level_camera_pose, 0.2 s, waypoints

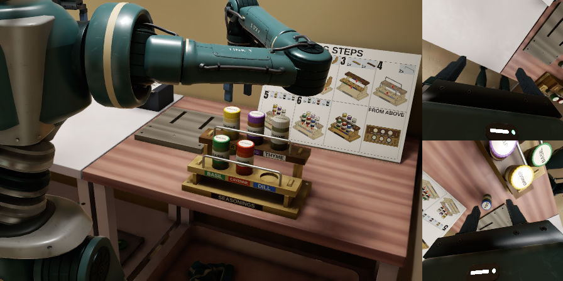R 75 426 1116, -1 100 0, -73 -1 -68, 58. L -397 327 1284, 0 100 0, 99 0 -16, 110. Base. Camera 1446, 1 45 89, 100 -2 0
R519606529499600500427499432058 L401582571500600500599500484110 B500500500

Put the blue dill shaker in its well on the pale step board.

R517616538500600500444500417058
